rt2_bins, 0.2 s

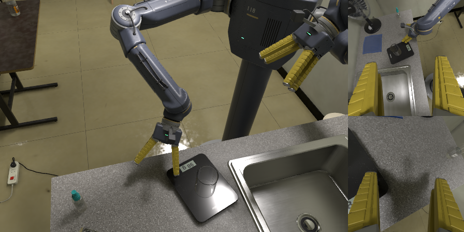R 721 -50 968, 68 13 -72, 41 -88 24, 110. L 436 160 1304, 56 -41 -72, -66 -75 -9, 110. Camera 1100 272 1794, -55 -37 -74, -58 82 2

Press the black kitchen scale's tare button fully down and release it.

0 128 128 121 128 128 128 0 128 128 128 128 128 128 0
